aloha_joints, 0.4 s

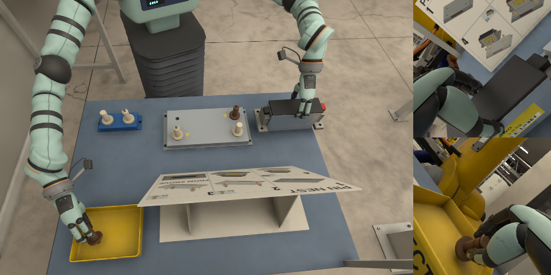R joints 57 50 -26 42 94 -28 -25, 746 -454 49, 50 5 -87, 86 7 50, 17, tips 12 24 105, 17 54 105, 3 53 105. L joints 71 52 -44 78 88 -78 38, 659 224 109, 0 0 -100, -94 34 0, 49, tips 13 -8 105, 17 -70 106, 3 -71 106. Torso joints 227. Base. Camera 926 -226 677, -43 22 -87, 42 91 3
[1.233, 0.916, -0.774, 1.361, 1.531, -1.360, 0.660, 0.61, 0.013, -0.008, 0.105, 0.017, -0.070, 0.106, 0.003, -0.071, 0.106, 0.988, 0.871, -0.448, 0.725, 1.647, -0.493, -0.439, 0.21, 0.012, 0.024, 0.105, 0.017, 0.054, 0.105, 0.003, 0.053, 0.105, 0.227, 0.000, 0.000, 0.000]

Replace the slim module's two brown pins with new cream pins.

[1.240, 0.923, -0.773, 1.371, 1.540, -1.372, 0.670, 0.43, 0.016, -0.049, 0.092, 0.017, -0.043, 0.100, 0.004, -0.055, 0.102, 0.854, 1.135, -0.529, 1.184, 1.403, -0.546, 0.123, 0.38, 0.012, 0.017, 0.105, 0.017, 0.061, 0.105, 0.003, 0.061, 0.105, 0.228, 0.000, 0.000, 0.000]
